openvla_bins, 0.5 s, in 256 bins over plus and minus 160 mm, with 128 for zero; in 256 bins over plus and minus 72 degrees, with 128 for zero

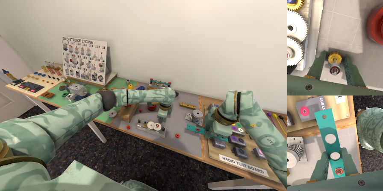R 294 171 445, -1 71 71, -34 66 -67, 27. L 116 146 624, 0 71 71, 34 -67 67, 40. Base. Head 20 45. Camera 560, 0 -71 -71

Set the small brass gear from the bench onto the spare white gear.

128 128 128 128 128 128 0 128 129 130 128 128 128 0 128 128 128 128 128
